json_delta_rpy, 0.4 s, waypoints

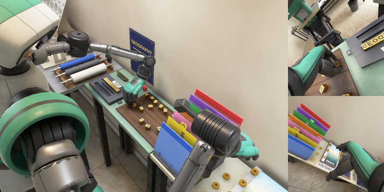R 380 -459 1093, 0 0 -100, 100 0 0, 96, tips 15 -12 123, 21 106 124, 4 106 125, -13 107 122, -28 104 102. L 469 121 835, -1 1 -100, 100 9 -1, 11, tips 15 -28 124, 15 -65 126, 6 -44 74, -10 -40 66, -22 -39 60. Base. Camera 24 -621 1585, 44 63 -64, 82 -58 0

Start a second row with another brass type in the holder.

{"right": {"position": {"x": -0.2, "y": 0.2, "z": 0.2}}, "left": {"position": {"x": 0.2, "y": -0.1, "z": -0.3}, "rotation": {"roll": 0.0, "pitch": -0.1, "yaw": 0.0}, "grip": 0.00, "thumb": {"thumb_x": 0.0, "thumb_y": -5.0, "thumb_z": 0.0}, "index": {"index_x": 1.2, "index_y": 8.0, "index_z": -0.8}, "middle": {"middle_x": -0.1, "middle_y": -0.1, "middle_z": 0.4}, "ring": {"ring_x": 0.0, "ring_y": 0.0, "ring_z": 0.3}, "little": {"little_x": 0.2, "little_y": 0.0, "little_z": 0.3}}}
